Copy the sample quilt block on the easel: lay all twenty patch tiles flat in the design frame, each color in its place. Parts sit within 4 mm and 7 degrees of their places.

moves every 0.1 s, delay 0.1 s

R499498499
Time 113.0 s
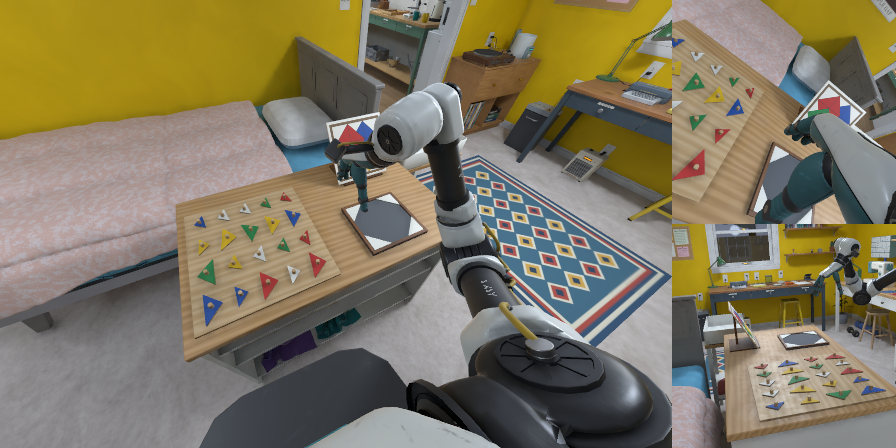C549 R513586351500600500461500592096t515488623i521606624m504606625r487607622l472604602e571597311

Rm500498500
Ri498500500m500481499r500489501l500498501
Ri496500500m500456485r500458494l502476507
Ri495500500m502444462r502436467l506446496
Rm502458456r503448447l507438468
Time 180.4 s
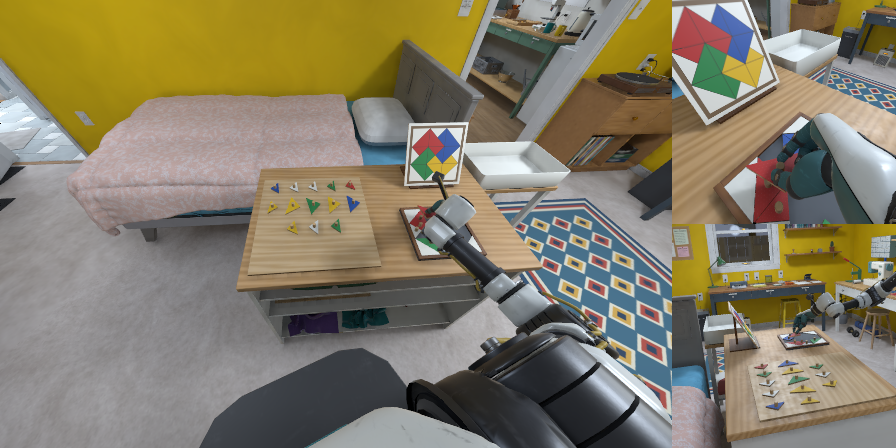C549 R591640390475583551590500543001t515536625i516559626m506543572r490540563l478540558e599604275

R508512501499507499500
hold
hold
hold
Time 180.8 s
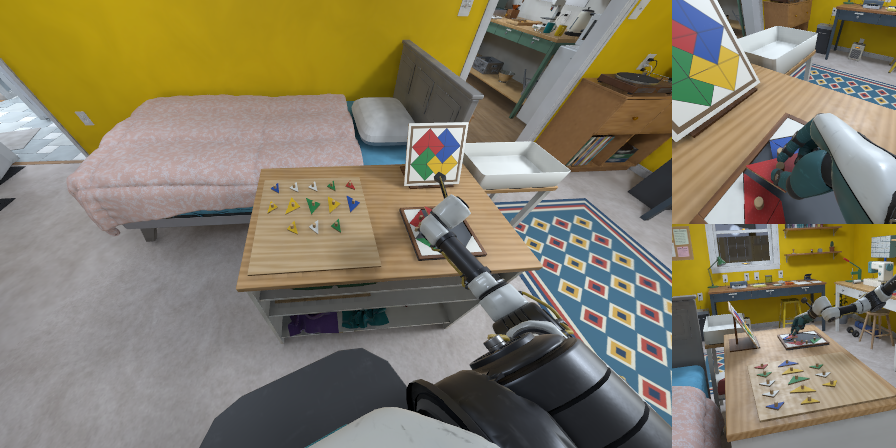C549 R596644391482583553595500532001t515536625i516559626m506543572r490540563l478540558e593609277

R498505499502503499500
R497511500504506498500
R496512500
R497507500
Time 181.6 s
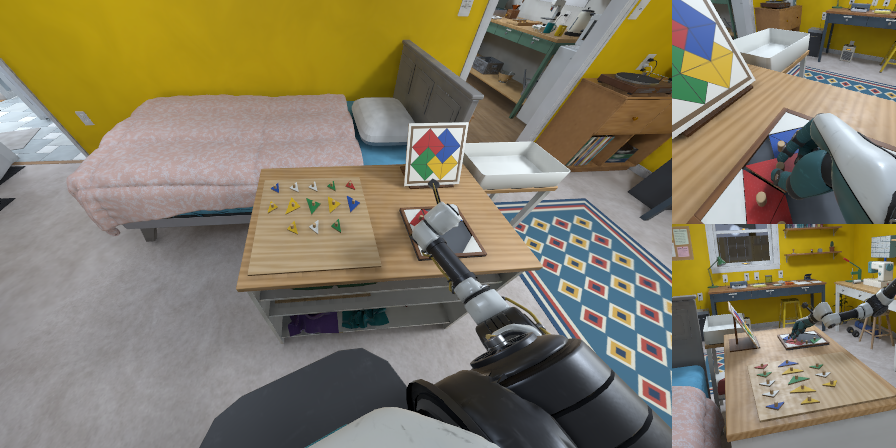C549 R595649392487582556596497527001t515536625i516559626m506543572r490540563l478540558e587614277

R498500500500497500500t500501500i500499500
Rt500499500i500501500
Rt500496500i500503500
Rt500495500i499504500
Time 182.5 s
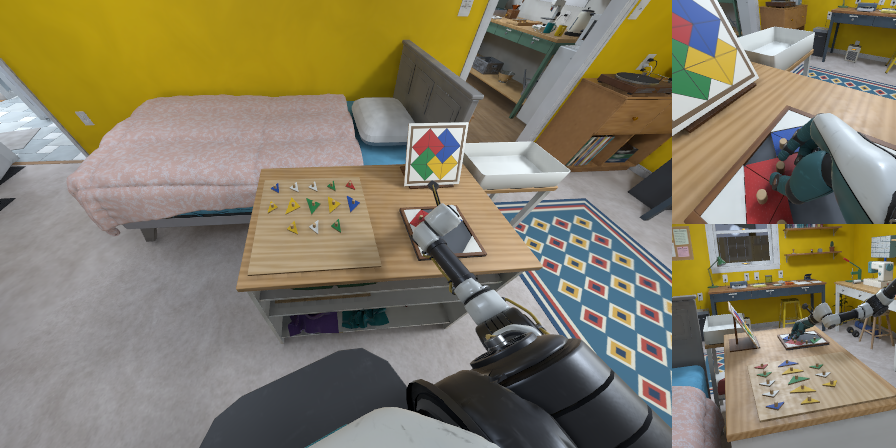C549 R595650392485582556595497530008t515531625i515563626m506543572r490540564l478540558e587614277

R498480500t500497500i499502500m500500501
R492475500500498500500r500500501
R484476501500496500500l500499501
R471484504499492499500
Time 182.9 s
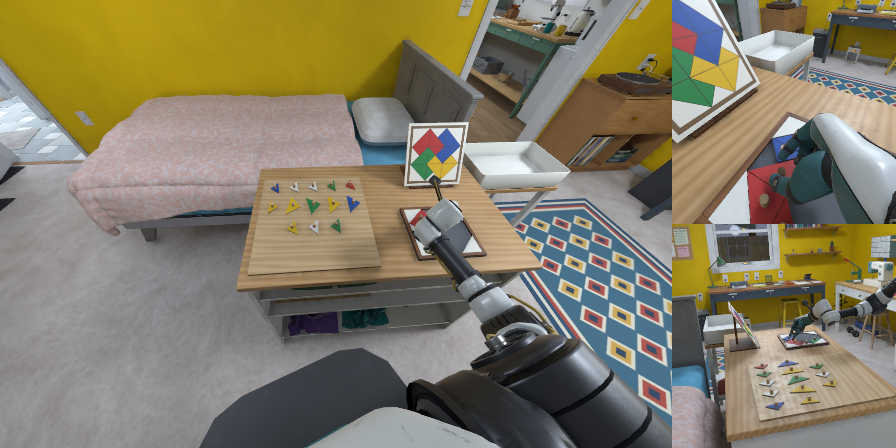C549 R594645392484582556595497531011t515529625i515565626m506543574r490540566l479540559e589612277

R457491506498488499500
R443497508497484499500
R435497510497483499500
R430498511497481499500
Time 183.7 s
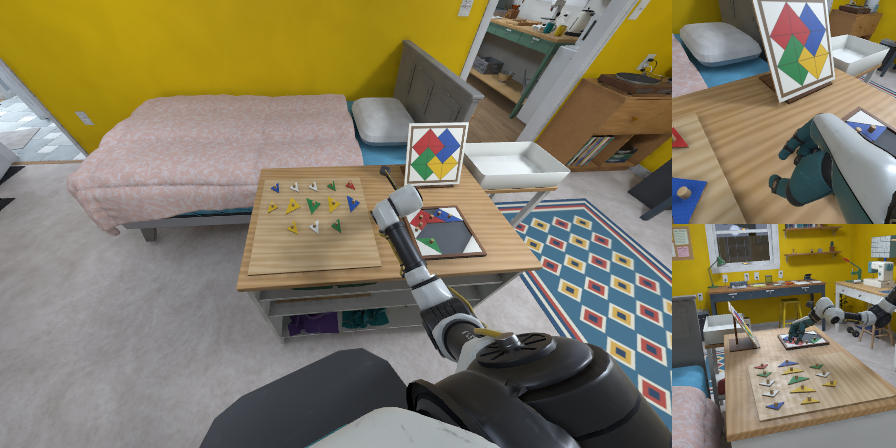C549 R550641399468586539575498566012t515528625i515565626m506543574r490540566l479539560e560622286

R430497510498481498500
R430498510498481498500
R429498510498481498500
R429498510498481497500
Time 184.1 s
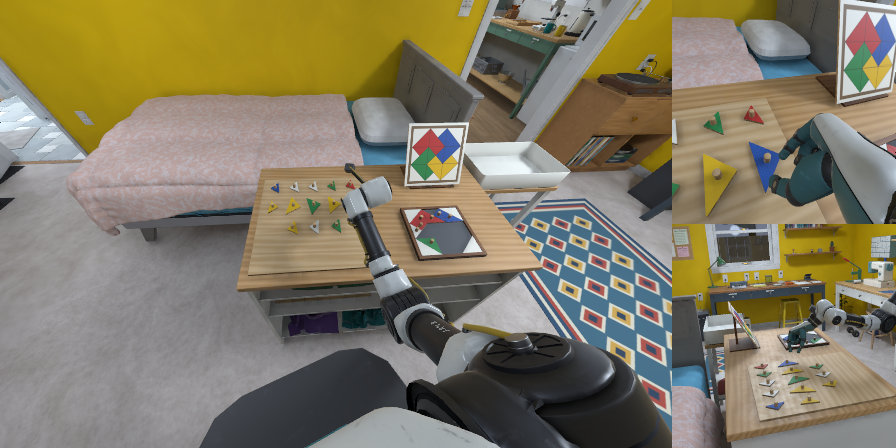C549 R522641403462589526555499583012t515528625i515565626m506543574r490540566l479539560e540621293

R430497510498481497500
R439497508499484497500
R450498506499487498500
R466506503500491499500
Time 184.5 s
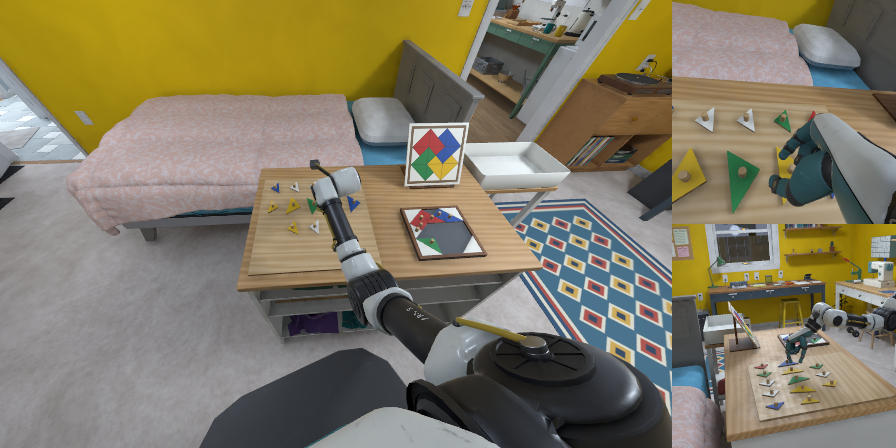C549 R495641407460591514532500595012t515528625i515565626m506543574r490540566l479539560e522614299

R479511502500494499500
R491510500
R497502500
hold
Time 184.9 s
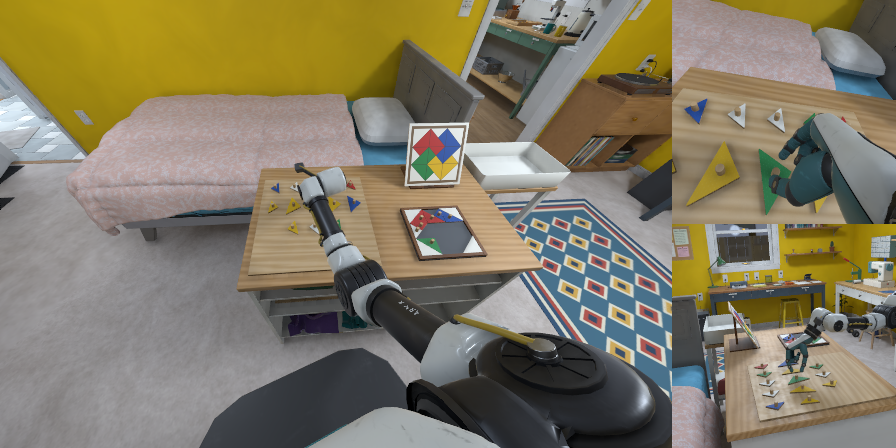C549 R485645408461592509523500597012t515528625i515565626m506543574r490540566l479539560e517610302

hold
R500505499
R500512499500500501500
R500514499
R500509499t501506500i501494500
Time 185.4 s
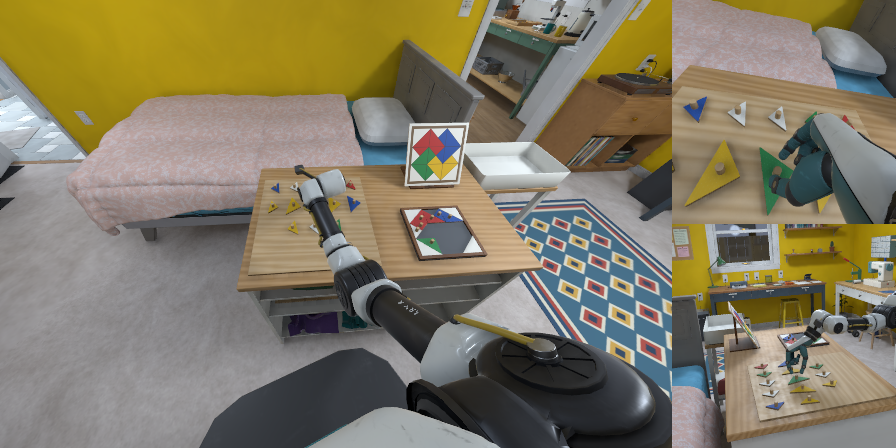C549 R485647409461591509523500597012t515528625i515565626m506543574r490540566l479539560e517610302

R500504498
Rt500506500i501494500
Rt500505500i501494500
R499498499t500505500i501494500
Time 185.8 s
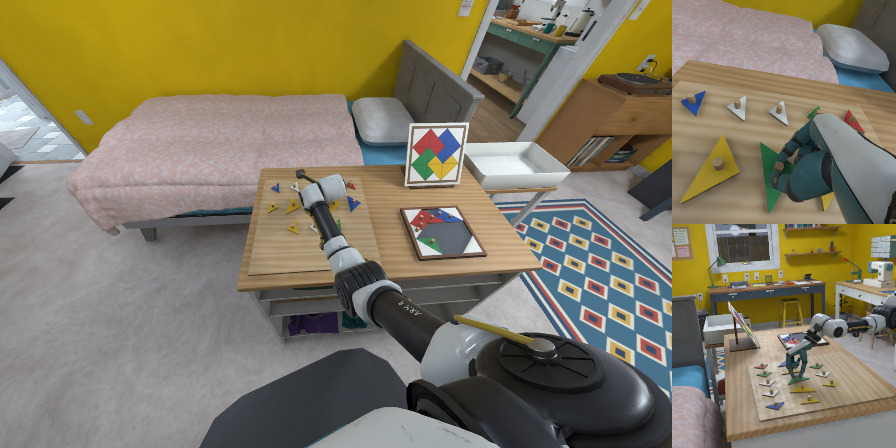C549 R485650408460591509523501597004t515533625i516560626m506543574r490540566l479539560e517610301

Rt500501499i500497499
R499497499t500502499i500497499m500500499r500500499l500501499
R500491499i500497498m500500498r500500498l500501498
R501484499t500503499i500498499
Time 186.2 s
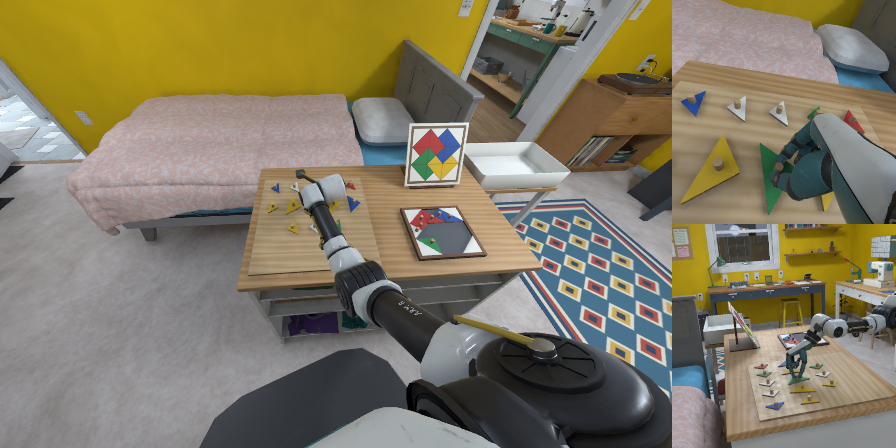C549 R485650408460591509523501597002t515533625i516558626m506543574r490540566l479539560e517610301

R506478497500502500500m500500498r500500498
R514478493500504500500
R527480489500508499500
R540485485500511499500
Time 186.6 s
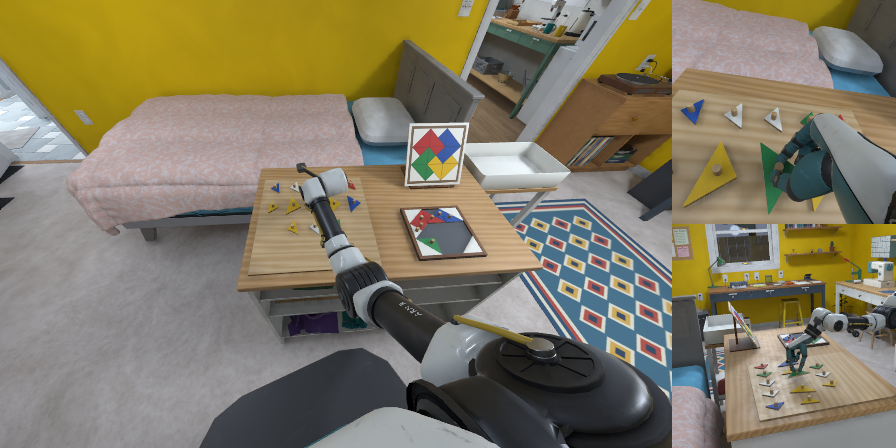C549 R487643408460591510526500597002t515534624i516558626m506544572r490540564l478540558e518611301

R553490481500515500500
R562496478500517500500
R565498477500518500500
R565499476500518500500
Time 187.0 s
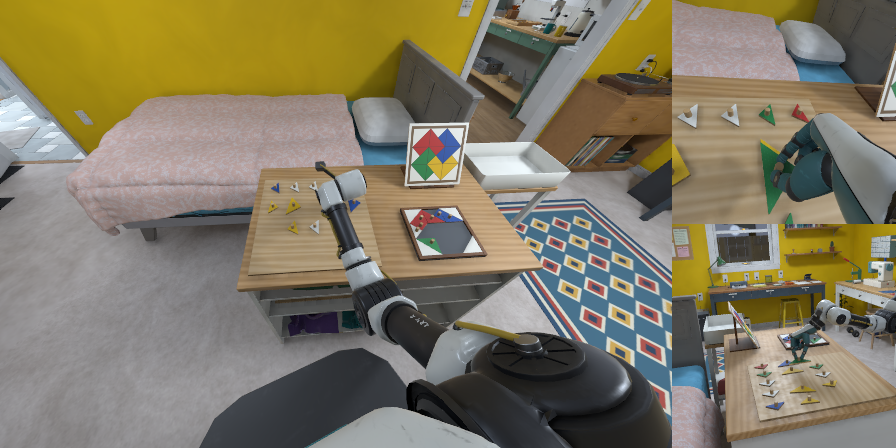C549 R507640401463591518544500590002t515534624i516558626m506544572r490540564l478540558e529619294

R565499476499518500500
R566499476499519500500
R566498477500519500500
R565498477500519499500
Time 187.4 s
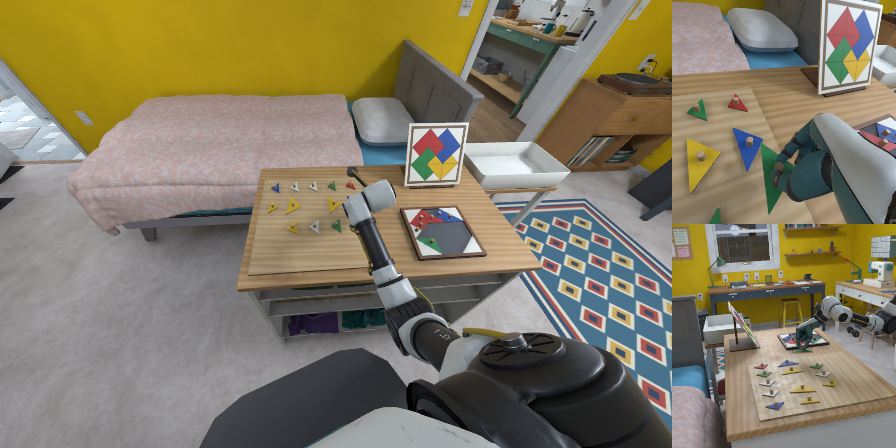C549 R533640392469591526565501576002t515534624i516558626m506544572r490540564l478540558e547625286

R565499477499518499500
R565498477499518500500
R566498476500518500500
R564498477500518499500
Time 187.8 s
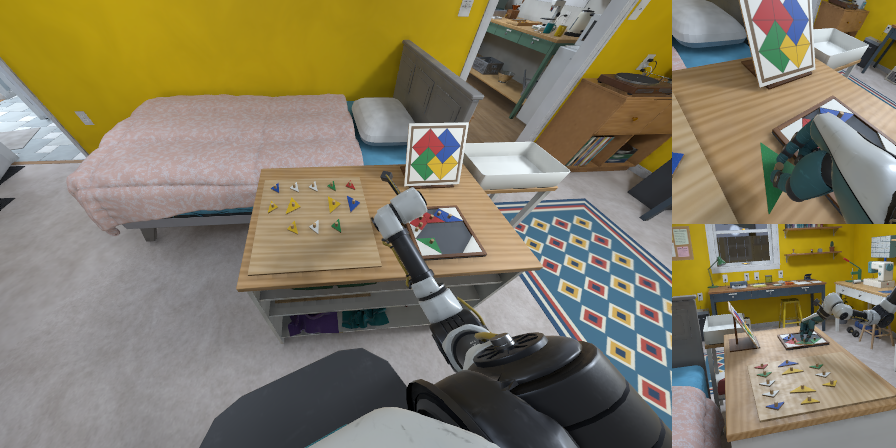C549 R559640384476591533582501557002t515534624i516558626m506544572r490540564l478540558e571622279

R556499480500516499500
R545501484500514500500
R530507488500509500500
R518513493499506500500
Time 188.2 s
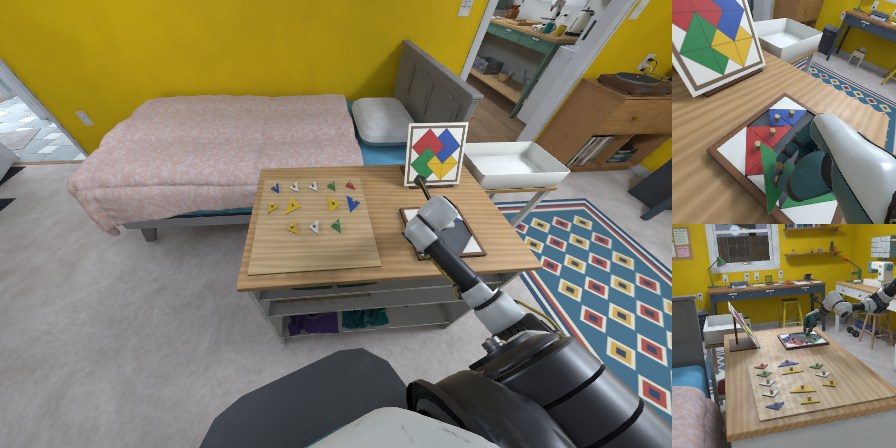C549 R582640376484591538593500538002t515534624i516558626m506544572r490540564l478540558e594610273

R508510496
hold
R500499499500500499500
hold
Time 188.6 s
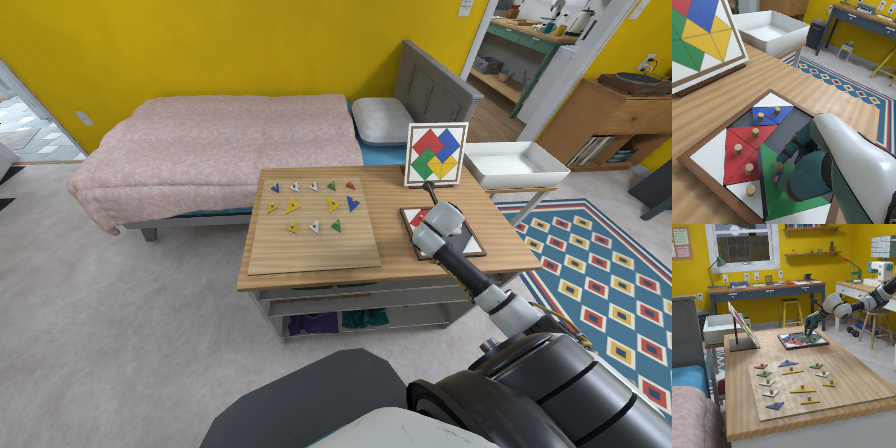C549 R587644374486591538595501533002t515534624i516558626m506544572r490540564l478540558e597607271

hold
R499498500
R499501500500500501500
R500507500501501503500
R500510500501501504500
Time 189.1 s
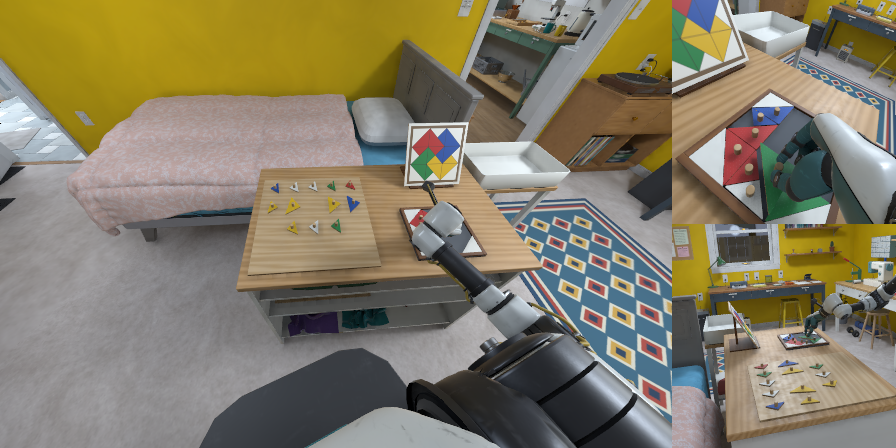C549 R587645374486592538595500533002t515534624i516558626m506544572r490540564l478540558e597608271

R500509500
R499505500
R499504499
R498503499
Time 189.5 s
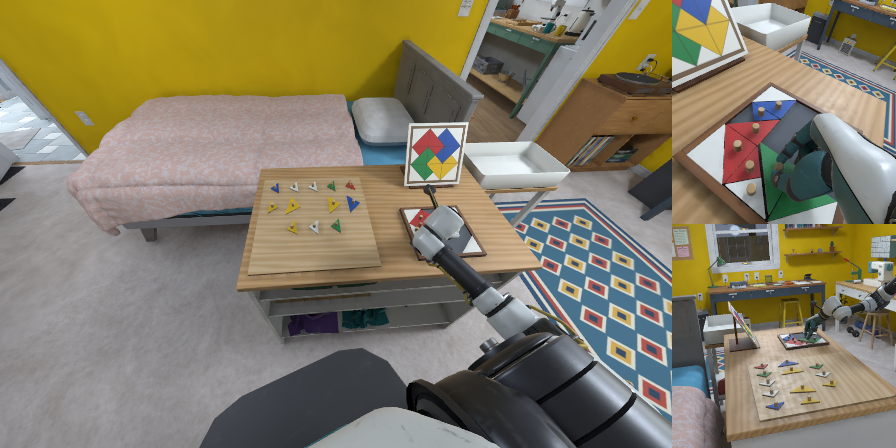C549 R588648374483591539595504532002t515534624i516558626m506544572r490540564l478540558e596609270

R497503498500499499500
R496501498500498500500t500501500i500499500
Rt501500500i500499500
Rt500498500i500502500
